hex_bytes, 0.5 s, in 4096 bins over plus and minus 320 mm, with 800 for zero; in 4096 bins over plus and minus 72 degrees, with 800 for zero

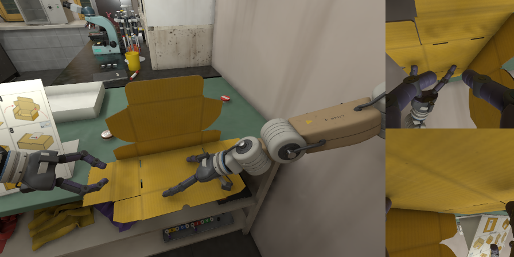R -39 441 336, -73 63 26, -40 -9 -91, 126, tips 0 -75 145, 0 74 147. L -233 368 285, 66 64 40, -39 -18 91, 28, tips 0 22 146, 0 -23 146. Base. Head -12 38. Camera 462, 0 62 79, 100 0 0

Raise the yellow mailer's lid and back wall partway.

8017FE7FF8008008001268008097FF8008008007B26BC89681279F4B8C43800803806800800800800800800800800
